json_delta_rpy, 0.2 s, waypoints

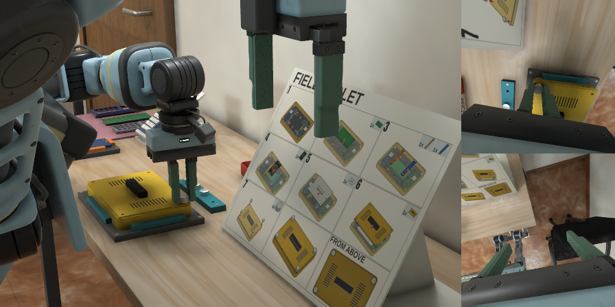R 365 -404 1102, -1 -1 -100, 0 -100 1, 110. L 462 158 811, 0 0 -100, -100 9 0, 16. Base. Camera 21 -1011 1283, 40 87 -31, 90 -43 -3

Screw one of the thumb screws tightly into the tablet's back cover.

{"right": {"position": {"x": 0.4, "y": -0.5, "z": -0.3}, "rotation": {"roll": 0.3, "pitch": -0.5, "yaw": 0.0}}, "left": {"position": {"x": 0.0, "y": -0.4, "z": 1.1}, "rotation": {"roll": 0.0, "pitch": 0.0, "yaw": -27.5}, "grip": 0.09}, "base": {"forward": 0.0, "left": -0.1, "turn_left": 0.0}}
